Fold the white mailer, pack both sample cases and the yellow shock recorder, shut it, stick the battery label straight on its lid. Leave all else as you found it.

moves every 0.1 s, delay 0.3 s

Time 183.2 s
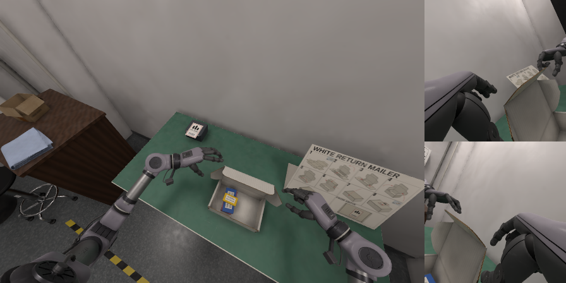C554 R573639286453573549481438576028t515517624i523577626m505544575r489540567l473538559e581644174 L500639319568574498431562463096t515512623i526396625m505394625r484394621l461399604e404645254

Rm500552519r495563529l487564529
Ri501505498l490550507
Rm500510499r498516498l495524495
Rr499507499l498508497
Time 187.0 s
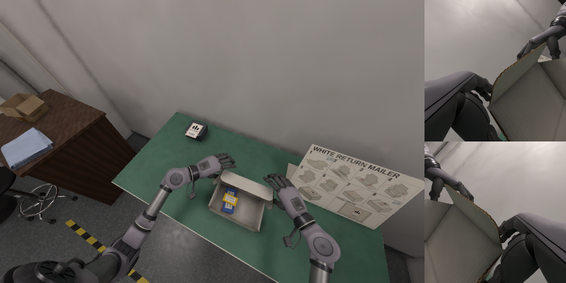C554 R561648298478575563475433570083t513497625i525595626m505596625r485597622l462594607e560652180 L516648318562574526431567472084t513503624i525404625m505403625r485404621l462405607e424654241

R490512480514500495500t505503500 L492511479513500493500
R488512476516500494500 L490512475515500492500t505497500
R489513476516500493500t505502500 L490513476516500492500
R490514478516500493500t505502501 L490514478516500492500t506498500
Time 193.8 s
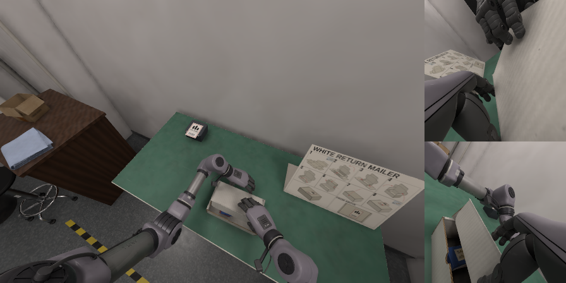C554 R537664276488593534462463585066t517508625i524588626m505589625r486586622l465582611e537654169 L539683309524597491409526533083t514502624i525404625m505405625r485404621l462405607e460646262

R498510497484499506500t499500500i500498500m500501500r500501500l501497501
R497509497482499507500t500500501i500499500l500498502
R497508497481500508500t500501500i500500501m500502500r500502500l500500501 Li500500501
R497508496481500508500t500503500i500499500m500501500r500501500l500499501
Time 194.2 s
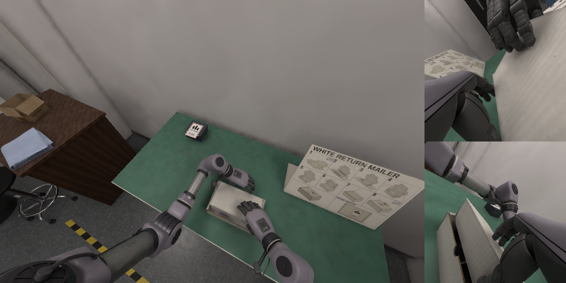C554 R536669274485594530463467587065t517508625i524589625m505587625r486584622l464583610e536654166 L539683309524597491409526533083t515502624i525405625m505405625r485404621l462405607e460646262

R496508496482499507500t500502500l500501500
R496509495484499506500t500499500i500502500m500502500r500502500l500502499
R496512494488499505500t500498500r500503500
R497514494492500503500m500502500 Li500500499
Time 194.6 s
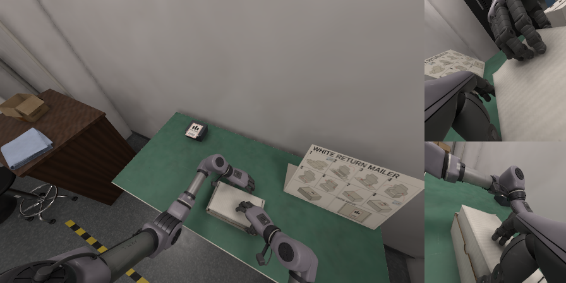C554 R535671272474596506466485593066t518508625i524588626m505590625r486585622l465581611e540655174 L539684309524597491409526533083t515503624i525404626m505405625r485404621l462405607e460647261

R498511495
Rt500499500
Lt500499501
Rr500498501
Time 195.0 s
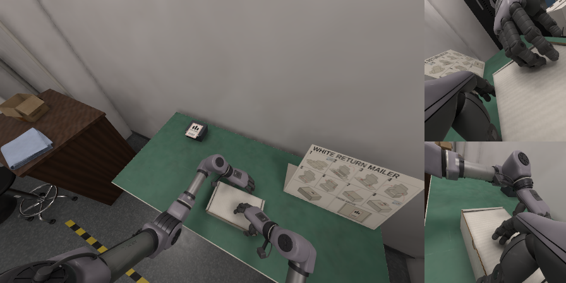C554 R533675270468595492466496594070t518506625i525591626m505591625r485589621l465580611e541655179 L539684309524597491409526533083t516503624i525405626m505405625r485404621l462405607e460647261

hold
Rr500497502
hold
hold
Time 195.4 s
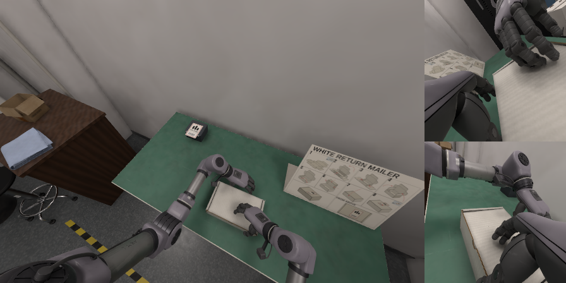C554 R533675270468595493466495594070t517506625i525591626m505592625r485590621l465580611e541655178 L539684309524597491409526533083t515502625i525404625m505405625r485404621l462405607e460647261

Rr500497502 Lt500500499
Rr500496501
hold
L499501498
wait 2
L499500499t500501500
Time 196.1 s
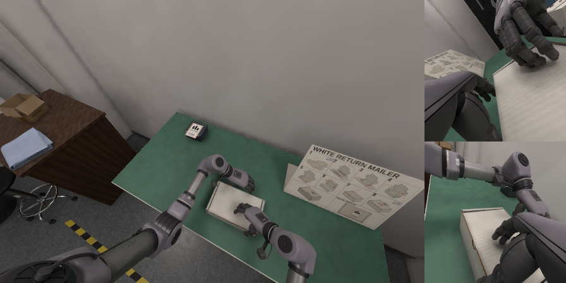C554 R533675270469595494466495594070t517506625i525591626m505592625r485589622l465580611e541655178 L539684309524597491409526533082t515501624i525404625m505405625r485404621l462405607e460647261

R498505497r500496501 L499499500
R498500497 L500492503
R499492497 L500483506
R499483498r500496501 L498471509
R501477500t499498500r500503500l499506499 L496463510t500497500i500503500m500502500r500502500l500501501
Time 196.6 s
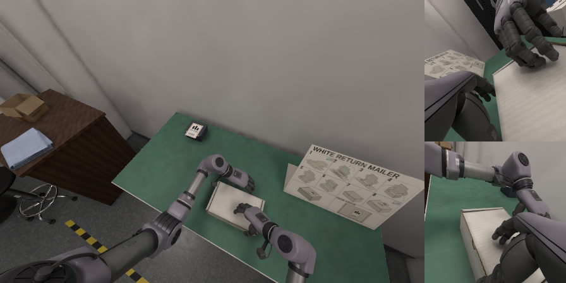C554 R533675270469595493466496594070t517506625i525591626m505592625r485589622l465580611e541655178 L539683309524597491409526533083t515502624i525404625m505405625r485404621l462405607e460647261

R503478498500498500500t498498500r499506499l498507498 L492465512500498498500t500493500i499506500m500506500r501506500l501504502
R506481494502496500500t498497500l498509498 L489472513500495495500t500490500i499509500m500509500r501509500l502507502
R509488491504495500500 L487486514500490492500t500489500i499510500m500511500r501511500l502509502
R512493488505493500500l499506498 L485496517500486490500t500489500i499511500m500511500r501511500l502509501
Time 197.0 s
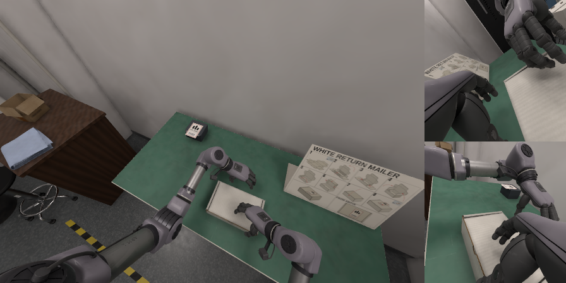C554 R533667269468594491466497594071t517505625i525591626m505592625r486587623l465582611e542655181 L538670313525597492409526533080t515501624i525406625m505405625r485405621l462406607e460645265

R513495486505492500500l499504499 L484504519500485489500t500489500i499511500m500511500r501511500l502508499
R514496486506492499500 L484506519500485489500t500489500i499511500m500511500r501511500
R515496485506492499500 L484507519500485488500t500490500i499511500m500511500r501511500l501506499
R514496485506492500500 L485506519501485488500t500491500i499511500m500511500r501511500l501507500
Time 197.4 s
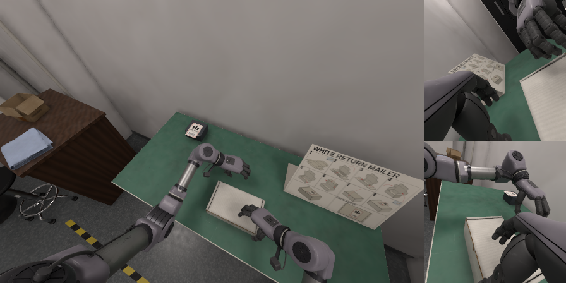C554 R538663265469595494458492590073t516503625i525591626m505592625r485591622l463588610e551654178 L532665320537593497409537518055t515488624i524419625m505418625r486418621l465419611e453646266

R514497486506492500500 L485506519501484489500t500491500i500504500m500505500r500505500l502509500
R514497486506492499500 L485506519501484489500t500497500i500505500m500505500r500505500l501505500
R514497486506492499500 L485506519501485489500t500497500l501505500
R515496485506492499500 L485506519501485488500i500502500m500501500
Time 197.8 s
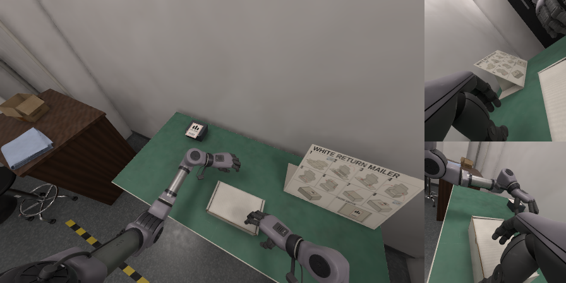C554 R544661259470596499448484584074t516503625i525591626m505592625r485591622l463590609e563651170 L526667329552585507415552499029t515476624i522432625m505432625r487432622l467427609e443649262

R515497486506492499500 L486506518501485488500t501488497i500506498m500503499
R514496486506492499500 L486507518501484489500t500498500i500501500m500501500
R514496486505493500500 L486506519501484489500t500496499i500502500
R514497486505493500500 L486506519501485489500t500492498i500504499m500503499
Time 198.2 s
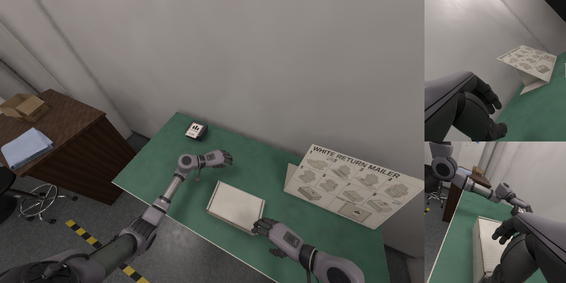C554 R550659253472596505438478575074t516503625i525591626m505592625r485591622l463591609e573645162 L520669337563575520427566481023t515473624i522435625m505435625r488435622l468433609e437651257

R515497486506492499500 L487506519501485489500t500503501i500498500m500499500
R514497486506492499500 L487506518501484489500
R514496486506492499500 L488506518501484489500
R514496486506492499500 L488506518501484489500
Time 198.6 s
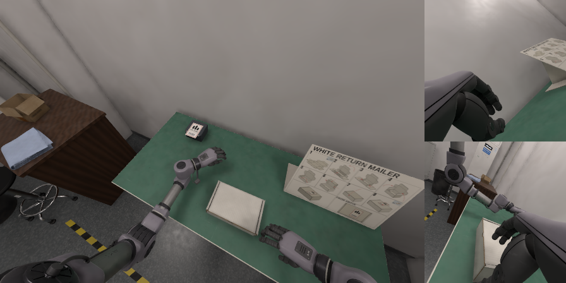C554 R556657248471595510430472566074t516503625i525591626m505592625r485591622l463591609e583637154 L514671346568564535445577467011t515464622i522440624m505437624r488435622l468434609e436653252

R515496486506492499500 L488505519501485489500
R514497487506493500500 L489504517501486489500
R508499492503495500500 L493503511500490493500
R502500497
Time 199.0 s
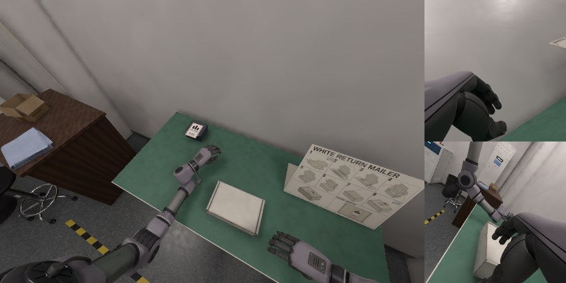C554 R562655242471595515422468554074t516503625i525591626m505592625r485591622l463591609e591628147 L508673355568553551467584458021t515471624i522435625m505435625r488435622l468434609e441653249

R499500501500500500500
hold
hold
hold
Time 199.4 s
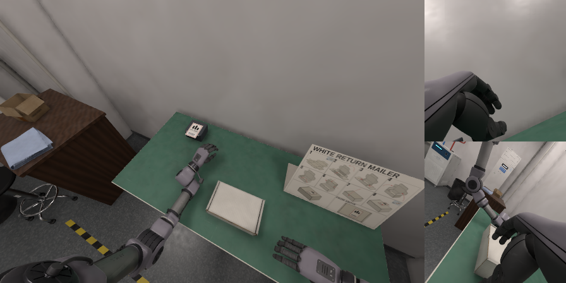C554 R565655239470594517419466548074t516503625i525591626m505592625r485591622l463591609e596621144 L505674359566547558479586454021t515471624i522435625m505435625r488435622l468434609e445653248

L501499501
hold
hold
hold
B500501500
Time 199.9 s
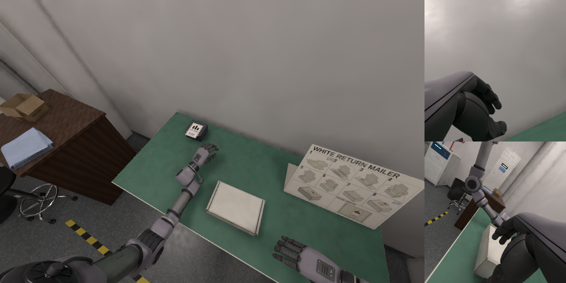C554 R565655239471594518419466548074t516503625i525591626m505592625r485591622l463591609e595621144 L506674359566547558479586455021t515471624i522435625m505435625r488435622l468434609e445653248

B500508501
B501521502
B502536504
B502549506
B503557506
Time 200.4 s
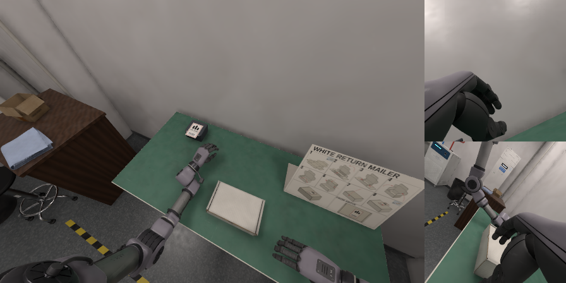C554 R565655239471594517419466548074t516503625i525591626m505592625r485591622l463591609e595621144 L506674359566547558479586454021t515471624i522435625m505435625r488435622l468434609e445653248

R499500500 L499500500 B503559506
B503558506
B502551506
B502541505
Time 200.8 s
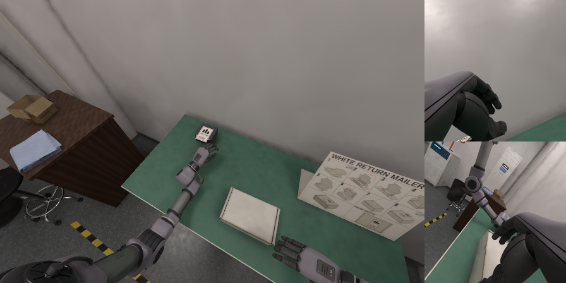C554 R565655239470594518419466548074t516503625i525591626m505592625r485591622l463591609e595621144 L506673359566547558479586455021t515471624i522435625m505435625r488435622l468434609e445653248

B501527503
B500512501
hold
hold
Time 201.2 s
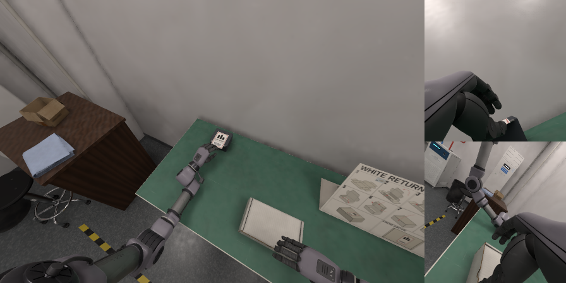C554 R565655239470594518419466548074t516503625i525591626m505592625r485591622l463591609e596621144 L505673359566547558478586455021t515471624i522435625m505435625r488435622l468434609e445653248

hold
hold
hold
hold
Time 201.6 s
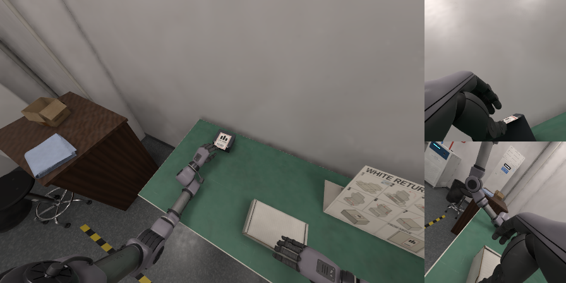C554 R565655239471594517419466548074t516503625i525591626m505592625r485591622l463591609e595621144 L506674359566547558479586455021t515471624i522435625m505435625r488435622l468434609e445653248

L505506511
L510512522
L513510526
L511508522
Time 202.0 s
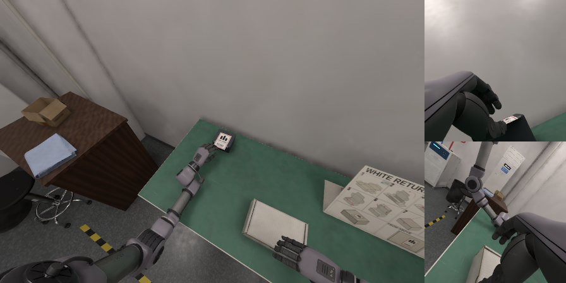C554 R565655239471594517419466548074t516503625i525591626m505592625r485591622l463591609e596621144 L506673359566547558479586455021t515471624i522435625m505435625r488435622l468434609e445653248

L509506518
L507503516
L505500510
hold
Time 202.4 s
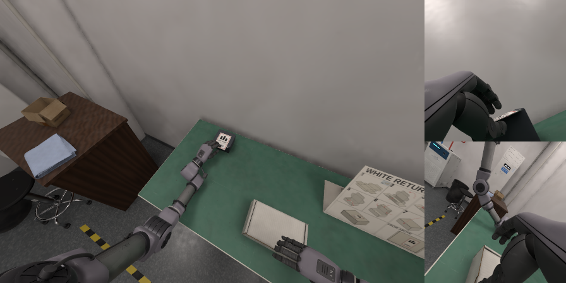C554 R565655239471594518419466548074t516503625i525591626m505592625r485591622l463591609e596621144 L510678368566547558479587455021t515471624i522435625m505435625r488435622l468434609e451649260

hold
Lt500498500m500501500r500502500l500502500
Lt500495500i500503500m500504500r500505500l501505500
Ll501505500
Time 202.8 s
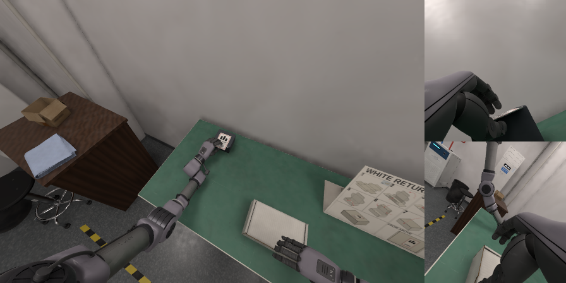C554 R565655239471594518419466548074t516503625i525591626m505592625r485591622l463591609e596621144 L512679373566547558479587455021t515471624i522435625m505435625r488435622l468434609e454646266

L500500500t500495500i500503500m500504500r500505500l501505500
Lt500495500i500504500m500504500r500505500l501505500
Lt500495500m500504500r500505500l501505500
Lt500495500i500504500m500504500r500505500l501506500
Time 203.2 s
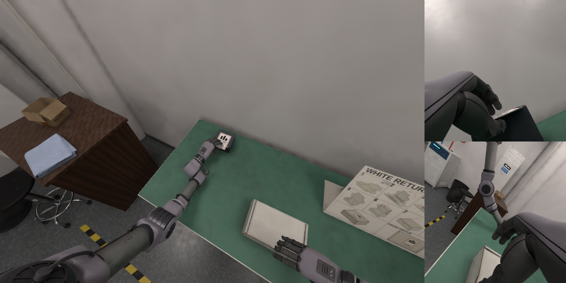C554 R565655239471594518419466548074t516503625i525591626m505592625r485591622l463591609e596621144 L512679372566547558479586455015t515467624i522437625m505438625r488439622l469438609e454646266

Lt500495500i500504500m500504500r500500499l501506500
Lt500500499i500504500m500504500r500499499
Li500504500m500499500
Li500504500m500500499
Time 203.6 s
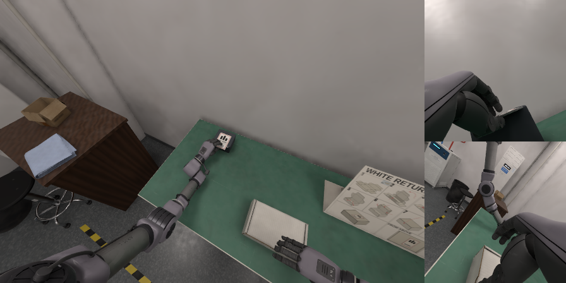C554 R565655239471594518419466548074t516503625i525591626m505592625r485591622l463591609e596621144 L512678372566547558479587455005t515462625i522441625m505443625r488443622l470444610e454646266

L500501500500500500500i500504500
Lt500499500i500500499m500501500r500499500
Lt500494499i500501499m500502500
Lt500493498i500501499
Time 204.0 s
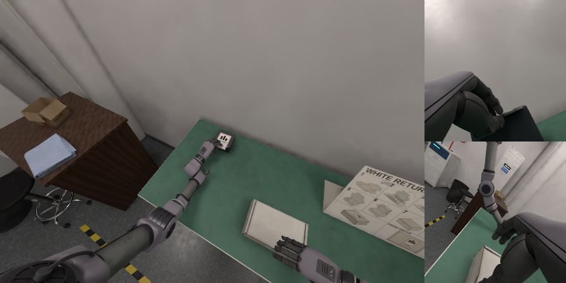C554 R565655239471594518419466548074t516503625i525591626m505592625r485591622l463591609e595621144 L512678373566547558479587455003t515462624i521446625m505443625r488442621l471448610e454646266

hold
Li500503499m500504499l500501500
hold
Lt500497499
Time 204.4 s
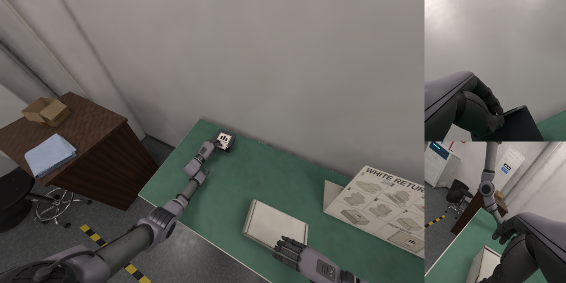C554 R565655239471594518419466548074t516503625i525591626m505592625r485591622l463591609e596621144 L512678373566547558479587455001t516460624i521446625m505443626r488441621l471448610e454646266

L499500499
L498495496m500503498
L496489493
L495485490t501496499
L495484490m500501500
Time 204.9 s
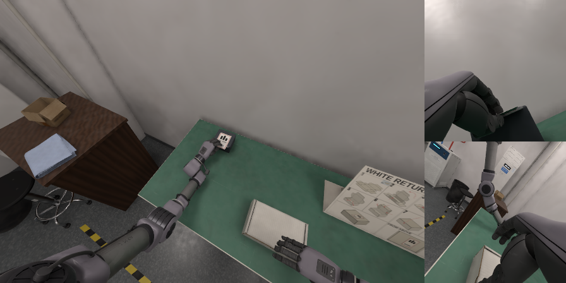C554 R565655239471594518419466548074t516503625i525591626m505592625r485591622l463591609e596621144 L512678373566547559479587455000t515460623i521446625m505444626r488441621l471449610e454646266

L495480490
L494477488i500503499
L493475485
L492472482
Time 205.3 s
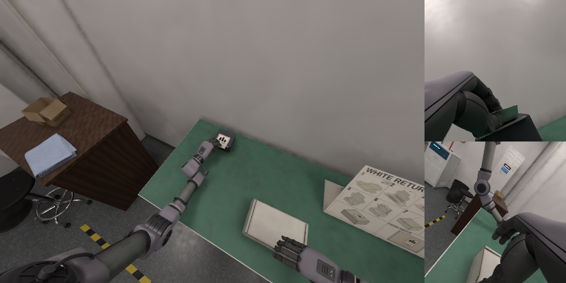C554 R565655239470594517419466548074t516503625i525591626m505592625r485591622l463591609e596621144 L511673369566547558478586455000t515459623i521447625m505445624r488441621l471449609e451649259

R499500501 L493469479
R496500502 L495471476501501500500
R492500504 L504478474501507500500
R488500506 L513485471500513499500
